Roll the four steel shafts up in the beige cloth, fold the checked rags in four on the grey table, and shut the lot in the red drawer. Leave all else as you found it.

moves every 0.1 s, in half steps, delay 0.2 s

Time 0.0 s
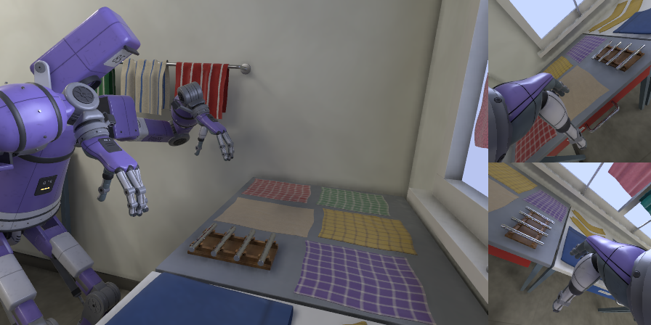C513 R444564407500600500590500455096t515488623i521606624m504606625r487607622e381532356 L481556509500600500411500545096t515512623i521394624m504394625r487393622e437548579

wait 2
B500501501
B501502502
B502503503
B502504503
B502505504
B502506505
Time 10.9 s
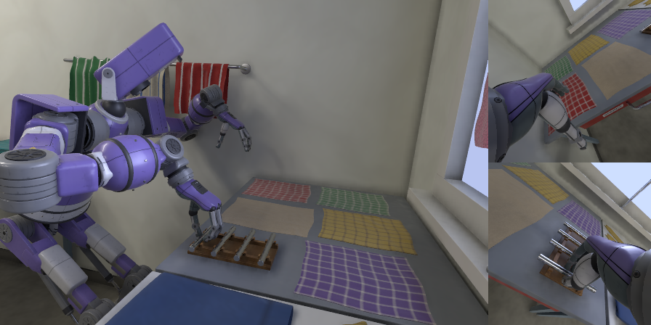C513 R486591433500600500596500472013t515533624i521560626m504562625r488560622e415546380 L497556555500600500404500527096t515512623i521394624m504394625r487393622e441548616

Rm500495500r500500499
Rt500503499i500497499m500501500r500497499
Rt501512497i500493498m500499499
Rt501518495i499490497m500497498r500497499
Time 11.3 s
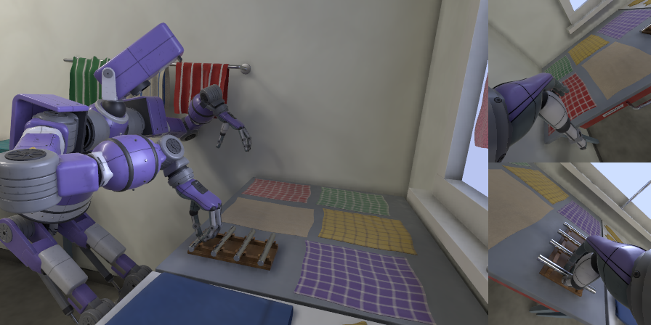C513 R486591433500600500596500472012t515532625i521559626m504559626r487558622e416546380 L497556555500600500404500527096t515512623i521394624m504394625r487393622e441548616

Rt502521492i499488495m500494497r501495498
hold
Rt502520493i499487496
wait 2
Ri500488495
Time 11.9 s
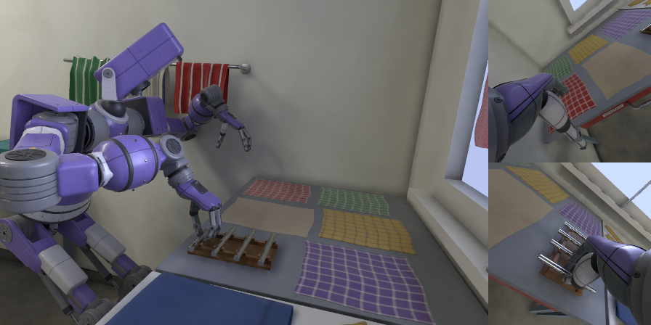C513 R486591433500600500596500472008t515535624i520558626m504559625r487557622e415546380 L497556555500600500404500527096t515512623i521394624m504394625r487393622e441548616

hold
R500500500
R500498500
R500492500
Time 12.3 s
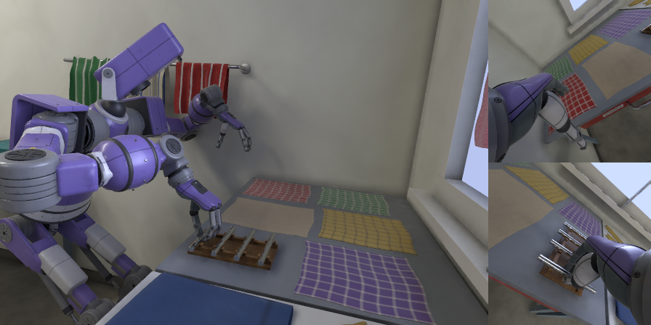C513 R486591433500600500596500472008t515535624i521558626m504558625r487557622e415546380 L497556555500600500404500527096t515512623i521394624m504394625r487393622e441548616

R500486500
R500478500
R500474500
R500474500
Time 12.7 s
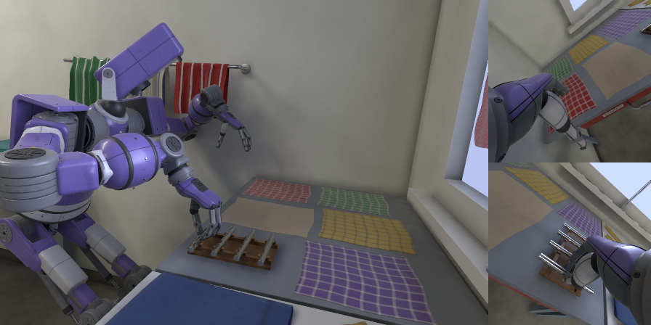C513 R486589433500600500596500472008t515535624i521558626m504558624r488554621e416545380 L497556555500600500404500527096t515512623i521394624m504394625r487393622e441548616

R500476500i499486495m501496499r500499500
R500482500
R500488500
R500492500
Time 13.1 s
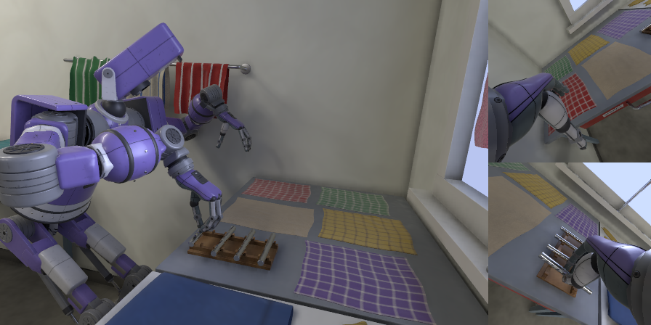C513 R486584433500600500596500472007t515535624i521558626m504558625r488554621e416544380 L497556555500600500404500527096t515512623i521394624m504394625r487393622e441548616

R500496500
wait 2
R500500503
R502498507
R504498513497500500500e517492508
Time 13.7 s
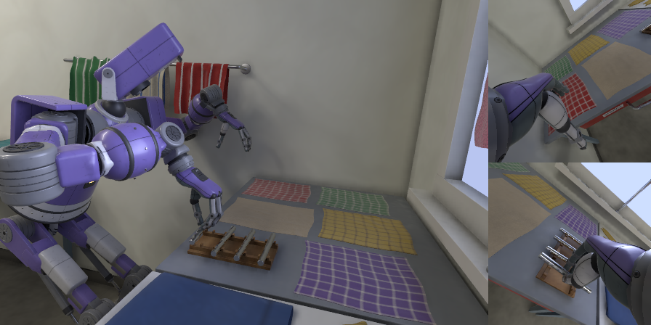C513 R486583433500600500596500472007t515535624i521558626m505558625r488554621e416543380 L497556555500600500404500527096t515512623i521394624m504394625r487393622e441548616

R507496518
R509496525497500500500
R509496534496500501500
R512496539496500501500
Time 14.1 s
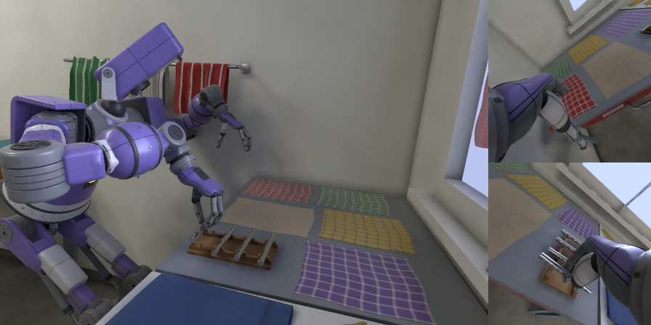C513 R487583436500600499596500472007t515535624i521558626m505558625r488554621e421542382 L497556555500600500404500527096t515512623i521394624m504394625r487393622e441548616

R515494545493500502500
R518496551
R521496556494500500500
R524498562496500501500
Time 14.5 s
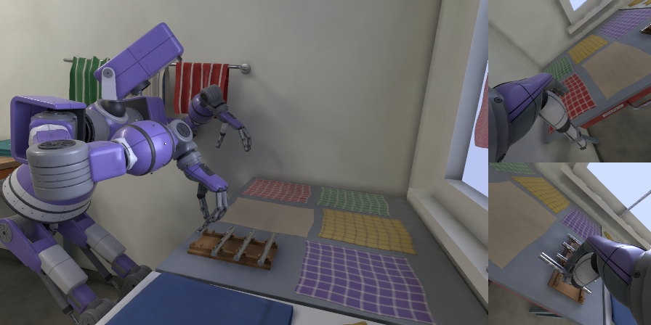C513 R490582444499600495596500472007t515535624i521558626m505558625r488554621e431542389 L497556555500600500404500527096t515512623i521394624m504394625r487393622e441548616

R525500563494500503500
R527502565
R528502563494500500500
R529502565
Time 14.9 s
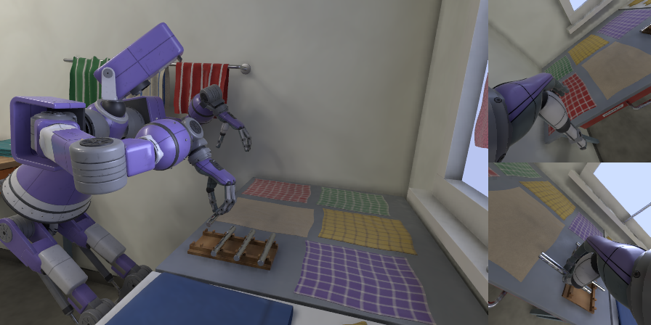C513 R495582457497600491596500472007t515535624i521558626m505558625r488554621e443542400 L497556555500600500404500527096t515512623i521394624m504394625r487393622e441548616

R528502566497498500500
R527502562497500500500
R526502559497500500500
R526504556497500500500
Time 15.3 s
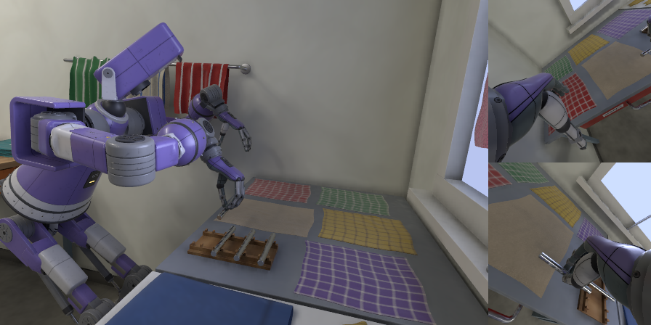C513 R501583470497599489596500472007t515535624i521558626m505558625r488554621e453541413 L497556555500600500404500527096t515512623i521394624m504394625r487393622e441548616

R524506553497500500500e525484555
R523506551497500500500t503519493i499485494e522474552
R522504546e518480548
R519506544
